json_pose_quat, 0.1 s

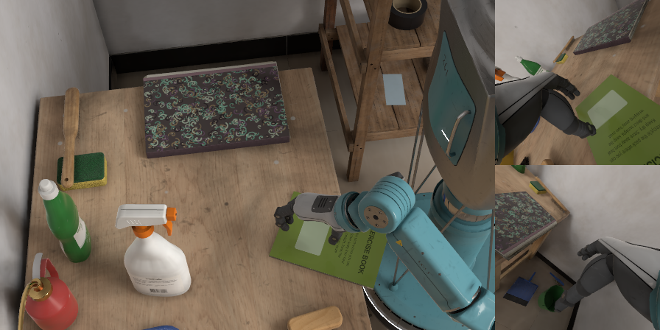R 446 -388 184, 0 0 -100, 100 0 0, 96, tips 15 -12 123, 21 106 124, 4 106 125. L 451 221 66, 8 -3 -100, -86 50 -8, 71, tips 15 -3 124, 21 -88 125, 4 -91 125. Camera 589 775 1116, -3 -56 -83, -99 11 -4
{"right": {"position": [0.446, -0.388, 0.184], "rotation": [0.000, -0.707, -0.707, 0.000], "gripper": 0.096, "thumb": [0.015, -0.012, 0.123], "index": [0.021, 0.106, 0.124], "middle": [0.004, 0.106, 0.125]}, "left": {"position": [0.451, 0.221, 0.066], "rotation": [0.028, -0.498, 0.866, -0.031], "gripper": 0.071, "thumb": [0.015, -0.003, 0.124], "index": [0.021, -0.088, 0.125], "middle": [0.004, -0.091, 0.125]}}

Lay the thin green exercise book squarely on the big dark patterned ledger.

{"right": {"position": [0.446, -0.389, 0.184]}, "left": {"position": [0.436, 0.233, 0.072], "rotation": [0.058, -0.485, 0.867, -0.103], "gripper": 0.050, "thumb": [0.015, -0.015, 0.124], "index": [0.021, -0.077, 0.125], "middle": [0.004, -0.078, 0.125]}}
